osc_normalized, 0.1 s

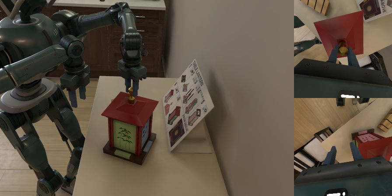R 410 -147 318, -1 1 -100, -13 99 2, 44. L 530 25 303, 1 0 -100, 96 -29 1, 28. Base. Camera 981 -742 895, -37 73 -57, 88 48 5

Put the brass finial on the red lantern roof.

[0.000, 0.000, 0.000, 0.000, 0.000, 0.000, 0.20, -0.004, -0.003, -0.010, 0.009, 0.004, 0.000, 1.00, 0.000, 0.000, 0.000]
